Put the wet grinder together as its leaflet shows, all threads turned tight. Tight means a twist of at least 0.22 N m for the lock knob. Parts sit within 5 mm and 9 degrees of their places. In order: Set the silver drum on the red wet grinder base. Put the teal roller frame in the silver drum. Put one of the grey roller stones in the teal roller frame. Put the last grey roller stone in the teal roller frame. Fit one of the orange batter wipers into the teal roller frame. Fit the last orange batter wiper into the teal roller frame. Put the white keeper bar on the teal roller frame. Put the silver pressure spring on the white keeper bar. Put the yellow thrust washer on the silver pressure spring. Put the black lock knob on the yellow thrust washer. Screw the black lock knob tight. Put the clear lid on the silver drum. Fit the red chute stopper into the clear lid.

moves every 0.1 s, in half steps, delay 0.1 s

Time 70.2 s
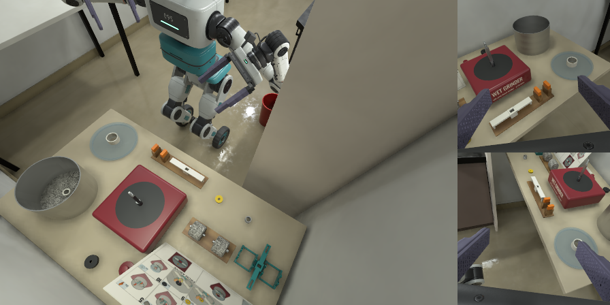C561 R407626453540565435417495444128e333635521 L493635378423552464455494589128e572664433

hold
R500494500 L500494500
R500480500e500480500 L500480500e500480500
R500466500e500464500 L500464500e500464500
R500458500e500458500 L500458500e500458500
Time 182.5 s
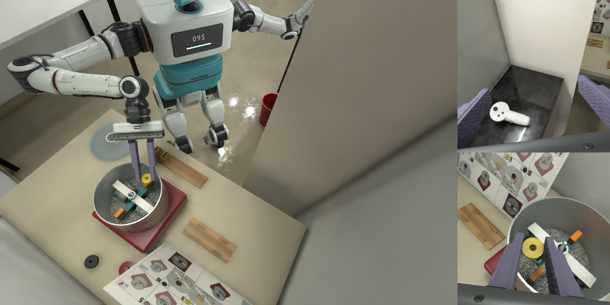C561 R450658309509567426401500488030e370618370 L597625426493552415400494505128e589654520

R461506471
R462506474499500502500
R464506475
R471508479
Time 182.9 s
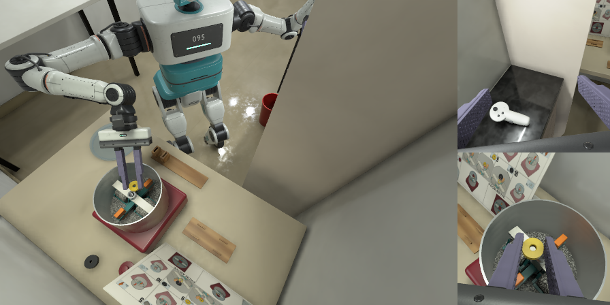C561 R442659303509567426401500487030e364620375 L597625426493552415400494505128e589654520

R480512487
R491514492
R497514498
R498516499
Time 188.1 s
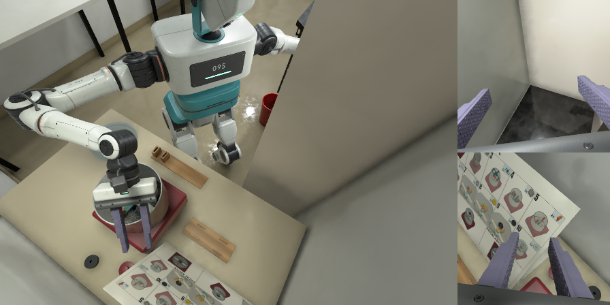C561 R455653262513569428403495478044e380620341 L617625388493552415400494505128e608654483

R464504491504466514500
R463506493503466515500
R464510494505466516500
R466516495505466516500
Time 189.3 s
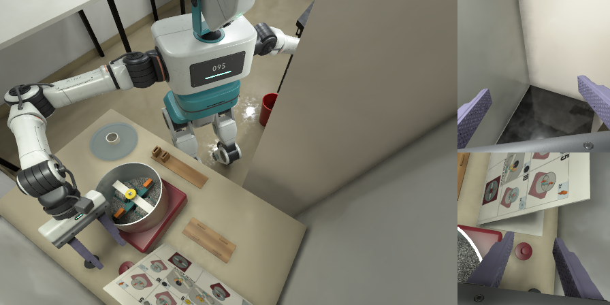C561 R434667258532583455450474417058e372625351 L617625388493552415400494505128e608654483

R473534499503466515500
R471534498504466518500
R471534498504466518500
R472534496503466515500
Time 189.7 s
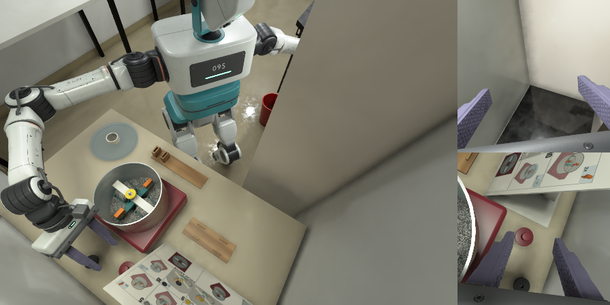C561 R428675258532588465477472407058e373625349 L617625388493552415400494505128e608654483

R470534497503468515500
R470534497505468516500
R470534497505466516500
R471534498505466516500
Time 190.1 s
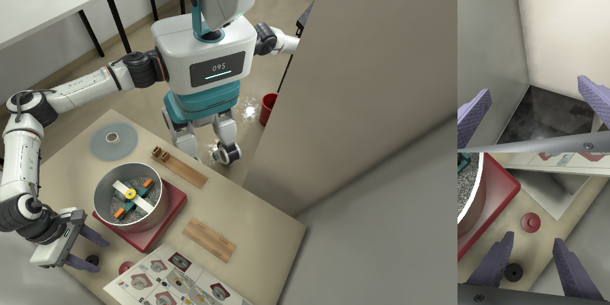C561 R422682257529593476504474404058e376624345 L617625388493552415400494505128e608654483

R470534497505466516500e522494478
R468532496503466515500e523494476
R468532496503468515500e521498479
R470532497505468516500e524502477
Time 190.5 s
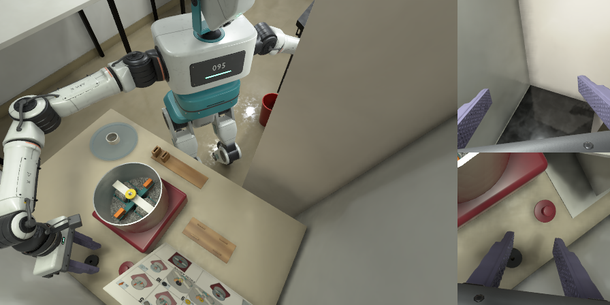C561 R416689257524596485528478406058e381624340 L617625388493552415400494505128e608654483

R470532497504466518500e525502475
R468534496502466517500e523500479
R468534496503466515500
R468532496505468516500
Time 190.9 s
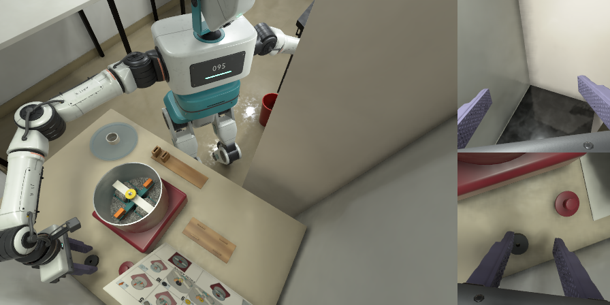C561 R409696256515599493553486416058e386624335 L617625388493552415400494505128e608654483

R468532496505468516500
R469530494503468515500
R473526494502474513500
R480520495501480510500
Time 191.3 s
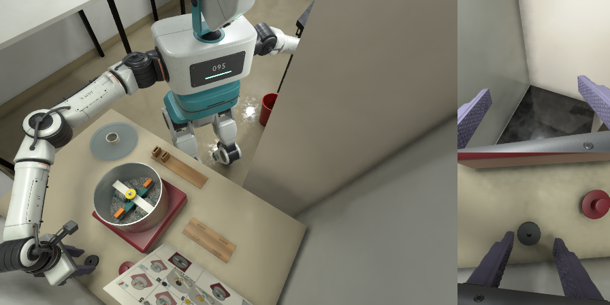C561 R401703255503600499575497433058e392625330 L617625388493552415400494505128e608654483

R489510499502488505500
hold
hold
R503516502
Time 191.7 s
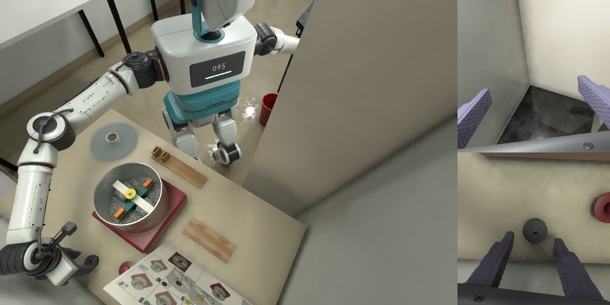C561 R399705255500600500579500439058e394626329 L617625388493552415400494505128e608654483

R507534504500502500500
R507542504
R503540502
R502532501
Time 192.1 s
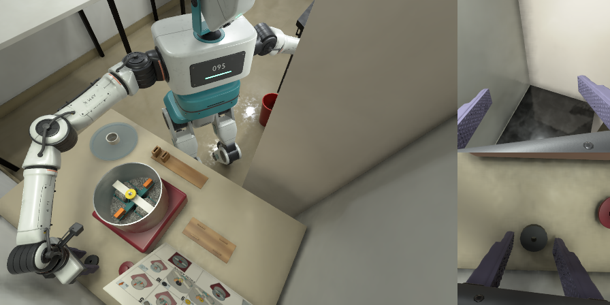C561 R400711256500600500579500439058e394628329 L617625388493552415400494505128e608654483

R500524500
R500512500
hold
R500500500
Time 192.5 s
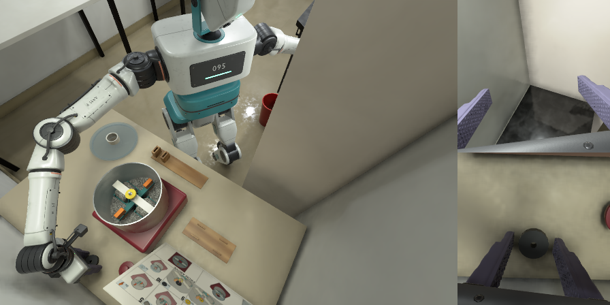C561 R401717256500600500579500439058e395631328 L617625388493552415400494505128e608654483

R500500500500500500479
R500500500
hold
hold
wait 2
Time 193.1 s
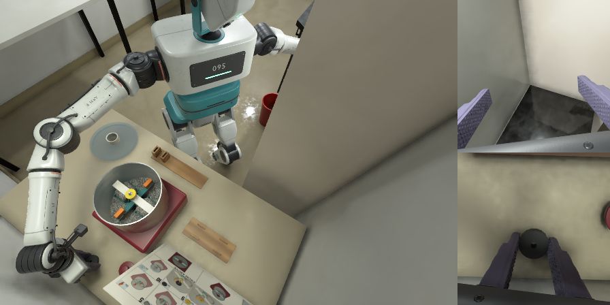C561 R401717256500600500579500439041e395631328 L617625388493552415400494505128e608654483

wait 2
R502474501
R504446505500496500500
R510422515500486500500
R519408524500476500500
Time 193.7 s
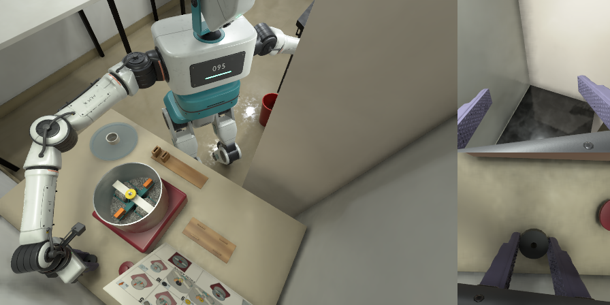C561 R401711256500600500580500439040e393628329 L617625388493552415400494505128e608654483

R523402529500472500500
R524402532502470501500
R526402531503470499500
R525402530503470499500
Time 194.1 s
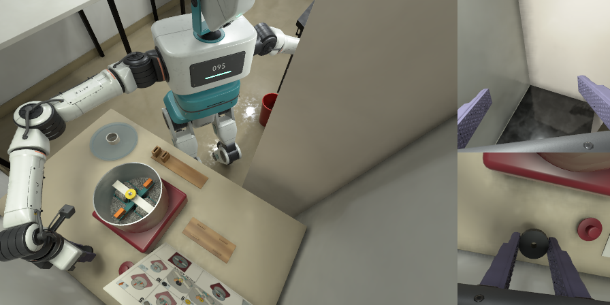C561 R405690262500600499590500456040e386622335 L617625388493552415400494505128e608654483

R524402532502470501500e495470509
R525404533502470501500e498470508
R533410539500470500500
R541424550503468499500
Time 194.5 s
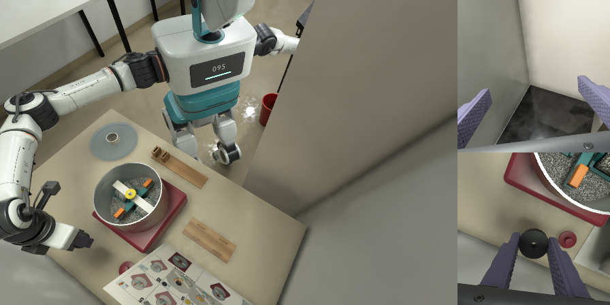C561 R410672268500600499597500475040e384617337 L617625388493552415400494505128e608654483

R551450565503468499500
R561476575503468499500
R563496579500470500500
R563506579503472499500
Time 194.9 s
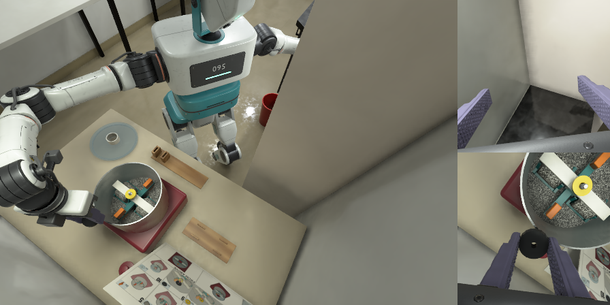C561 R422657282499600499600501502040e382616340 L617625388493552415400494505128e608654483

R552510566503476499500
R537512548503484499500
R522508526502492497500
hold
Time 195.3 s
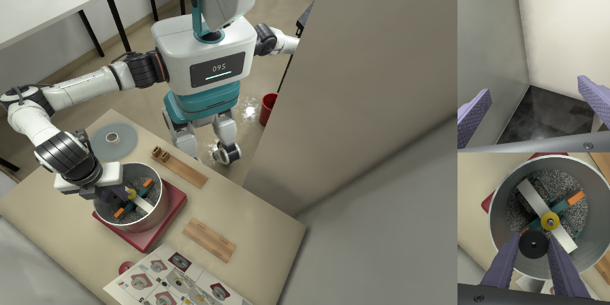C561 R433658296499600499598501520040e380617342 L617625388493552415400494505128e608654483

hold
hold
R508508514
R518516526502500501500
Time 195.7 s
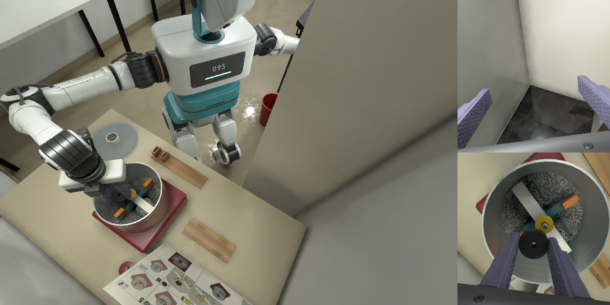C561 R434659297500600500598500521040e380617342 L617625388493552415400494505128e608654483

R516516525
R510514515
R503514506
R501514503
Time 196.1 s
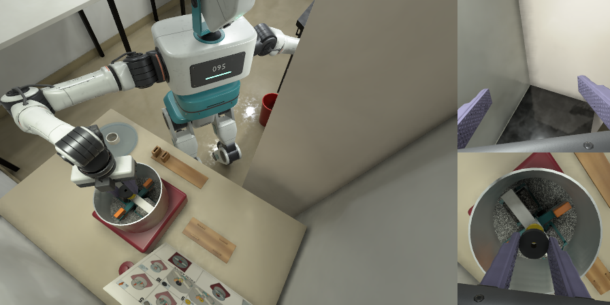C561 R437662301500600500598500521040e379618342 L617625388493552415400494505128e608654483

R502514501
R500514500
R500514500
R500514500
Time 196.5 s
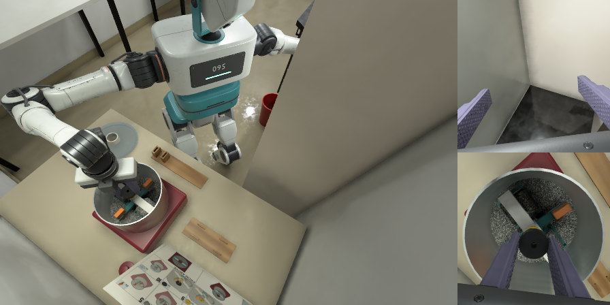C561 R437665302500600501598500521040e378619343 L617625388493552415400494505128e608654483

hold
hold
hold
R500502500500544500500
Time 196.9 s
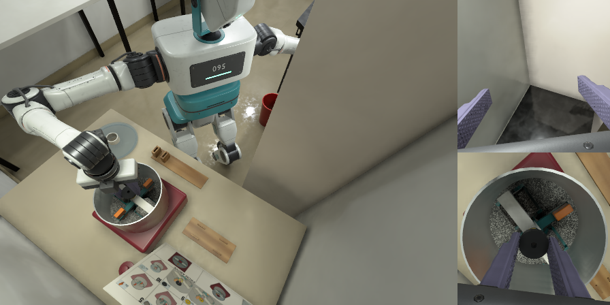C561 R437667302500600501598500521040e378620343 L617625388493552415400494505128e608654483

R500504500500588500500e499496502
R500504500500606500500
R500504500499608502500
R500504500499606502500
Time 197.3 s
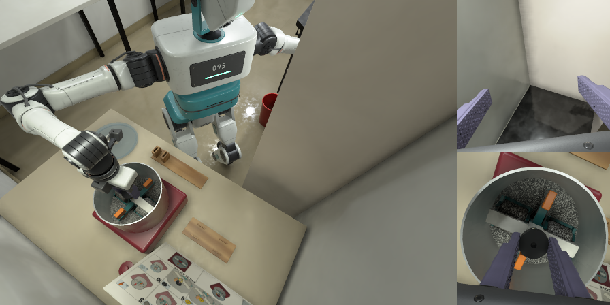C561 R437667302500600500595500470040e378619343 L617625388493552415400494505128e608654483

R500502500500606500500
R501502498500608500500
R503502499500608500500e499496502
R501502498500608500500
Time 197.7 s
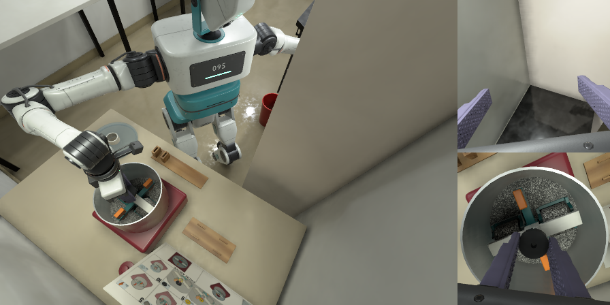C561 R437667302500600500545500411040e378619343 L617625388493552415400494505128e608654483

R501502498500608500500
R501502498500606500500
R501502498500606500500
R501504498500606500500
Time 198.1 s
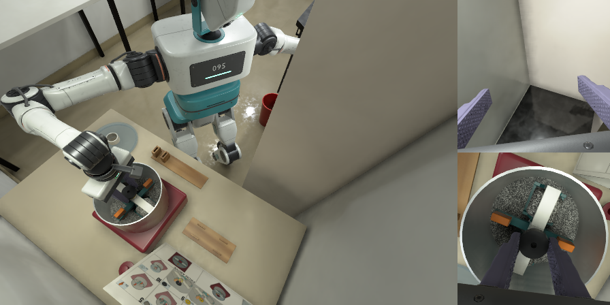C561 R437667302500600501459501409040e378619343 L617625388493552415400494505128e608654483

R501504498499608502500e499496502
R501502498499608502500
R501502498499606502500
R501502498497606501500
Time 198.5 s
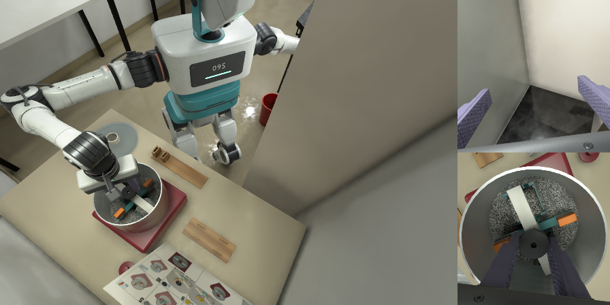C561 R437667302500600501406500466040e378619343 L617625388493552415400494505128e608654483

R501502498499606502500
R501502498500606500500e498494503
R501502498500608500500
R501502498499608502500
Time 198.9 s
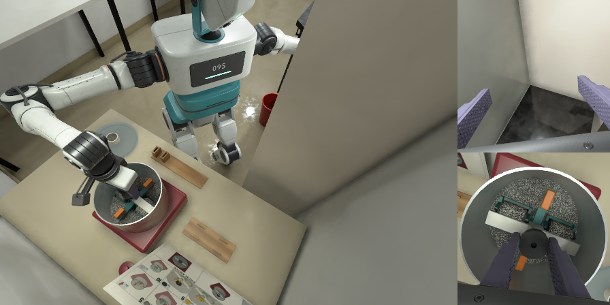C561 R437667302500600501410500544040e378618344 L617625388493552415400494505128e608654483

R501502498499606502500
R501502498500606500500
R501502498500606500500
R501502498500606500500
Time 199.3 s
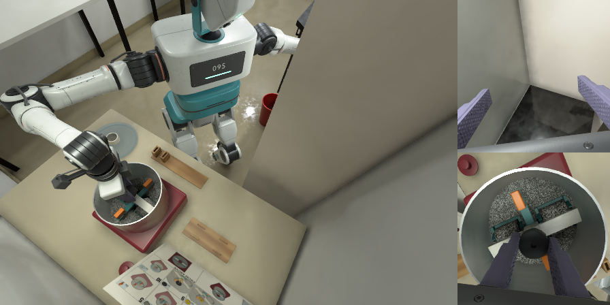C561 R437667302500600501469500595040e378618344 L617625388493552415400494505128e608654483

R501502498500598500500
R501502498500562500500
hold
R501502498500504500500
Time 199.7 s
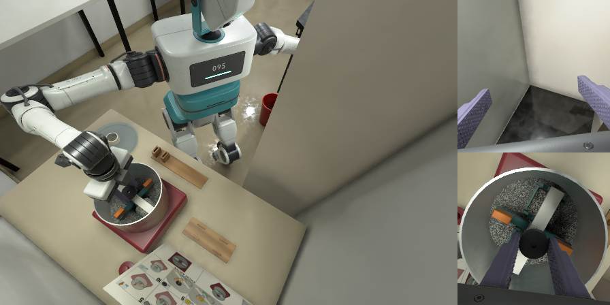C561 R437667302500600501525500597040e378619344 L617625388493552415400494505128e608654483

hold
hold
R501502498500498500511
hold
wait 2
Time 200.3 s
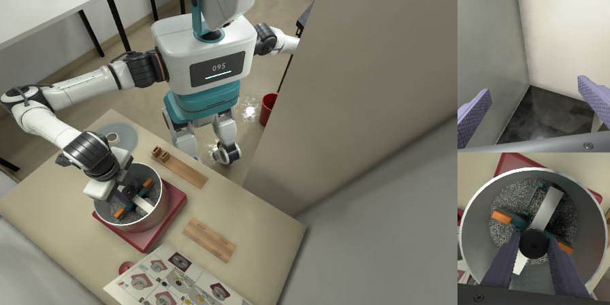C561 R437667302500600501525499597040e378619343 L617625388493552415400494505128e608654483

R500502500
hold
R499500502500492500500
R500500500500456500500e499496502
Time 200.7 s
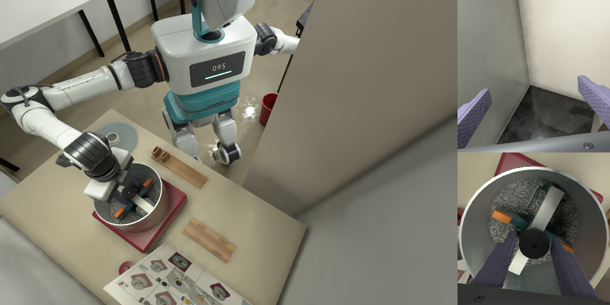C561 R437667302500600501525499597051e378619343 L617625388493552415400494505128e608654483

R500500500500414500500
R500498500500396500500
R500500500500392500500
R500500500500392500500
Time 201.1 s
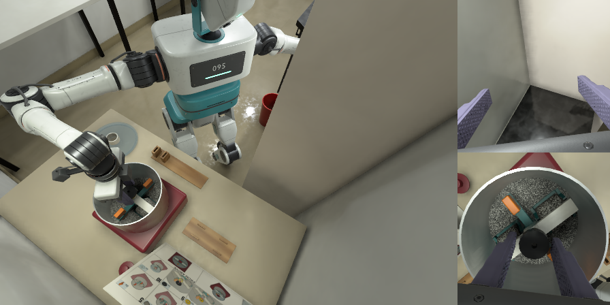C561 R437667302500600501482499598051e378619343 L617625388493552415400494505128e608654483

R500500500500392500500e499496502
R500500500501392498500
R500500500501390498500
R498502499500392500500
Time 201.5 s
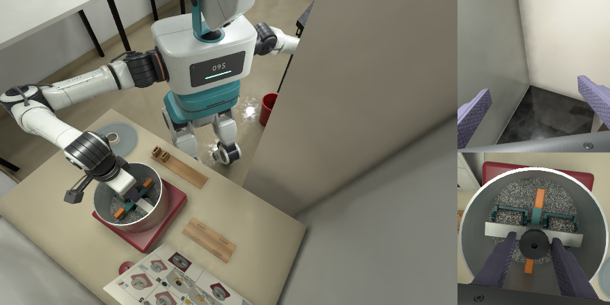C561 R437667302500600501411499546051e378618343 L617625388493552415400494505128e608654483

R500500500500392500500
R500500500501392498500
R500500500501392498500
R500500500500392500500e498494503
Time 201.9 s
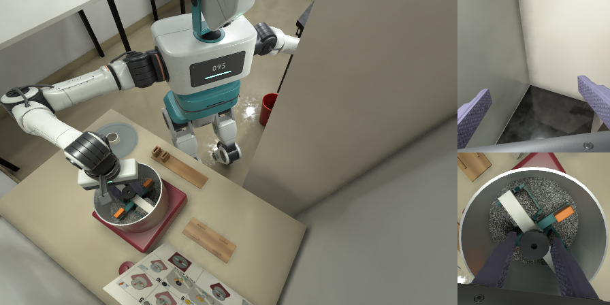C561 R437667302500600501406500467051e378619343 L617625388493552415400494505128e608654483

R500500500498392499500
R500498500501392498500
R500500500501390498500
R500500500500390500500
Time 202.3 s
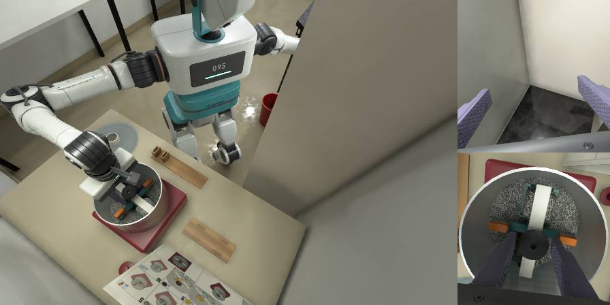C561 R437667302500600500459500409051e378619344 L617625388493552415400494505128e608654483

R500500500500392500500
R500500500500392500500
R500502500500392500500
R500500500500392500500e499496502
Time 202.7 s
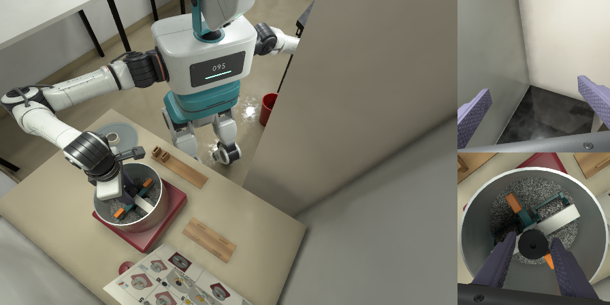C561 R437667302500600500529500404051e378619343 L617625388493552415400494505128e608654483

R500500500500392500500
R500500500500392500500
R500500500500392500500
R500500500500392500500
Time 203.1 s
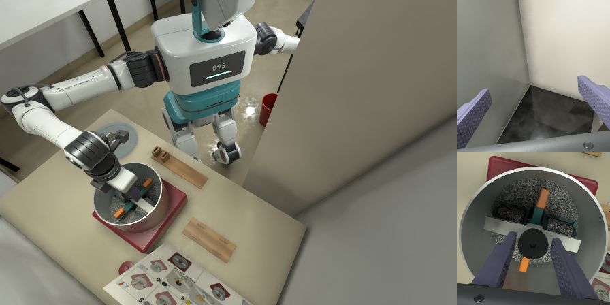C561 R437667302500600500589500455051e378619343 L617625388493552415400494505128e608654483

R500500500500392500500
R500500500502392501500
R500500500502398501500e499496502
R500500500500436500500
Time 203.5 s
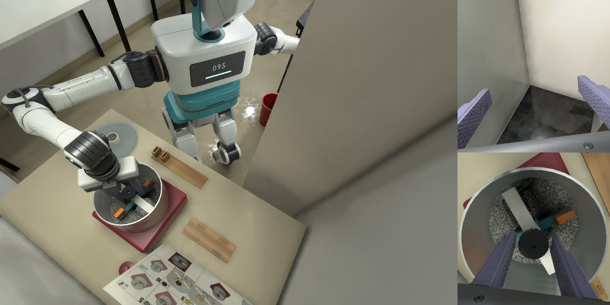C561 R437667302500600500590500543051e378620343 L617625388493552415400494505128e608654483

hold
hold
R500502500500500500486
hold
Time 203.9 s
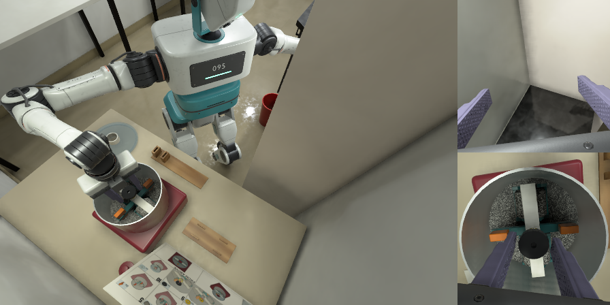C561 R437667302500600500574500567051e378619343 L617625388493552415400494505128e608654483

R500500500
hold
hold
hold
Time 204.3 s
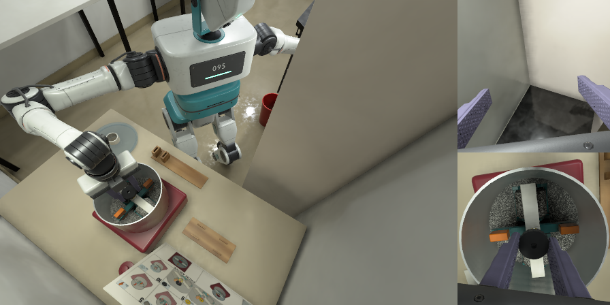C561 R437667302500600500574500567041e378619343 L617625388493552415400494505128e608654483

R500500500500508500496
R500500500500546500500
R500500500500586500500
R500500500500604500500
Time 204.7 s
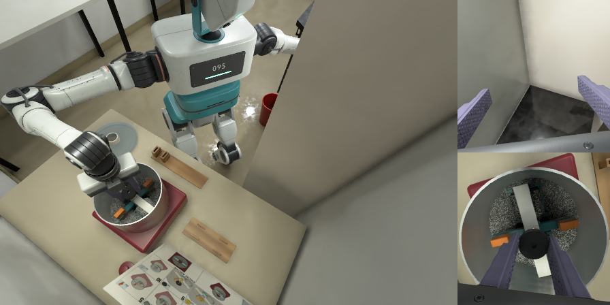C561 R437667302500600500583500556040e378619343 L617625388493552415400494505128e608654483

R500500500500608500500
R500500500500608500500
R500500500500608500500e498494503
R500500500500608500500
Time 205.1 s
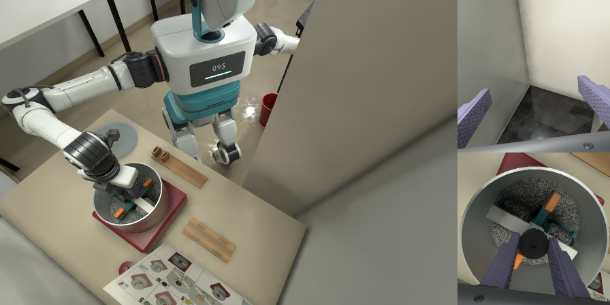C561 R437667302500600500595500470040e378620343 L617625388493552415400494505128e608654483

R502500501500608500500
R502500501500608500500
R503500499500608500500
R503500499500610500500
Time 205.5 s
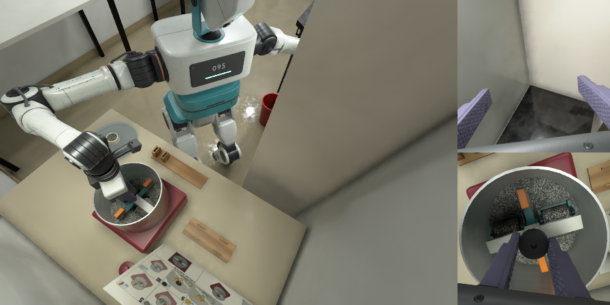C561 R437667302500600500544500410040e378619344 L617625388493552415400494505128e608654483

R503500499500610500500
R503500499500608500500e502490501
R503500499500608500500
R501500498500608500500
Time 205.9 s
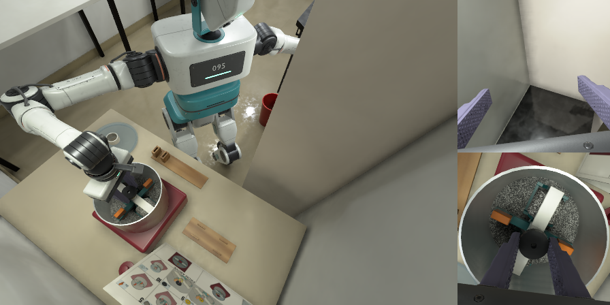C561 R437667302500600500464500407040e378619344 L617625388493552415400494505128e608654483

R501500498500608500500
R501500498500608500500
R501500498499610502500
R501500498499610502500
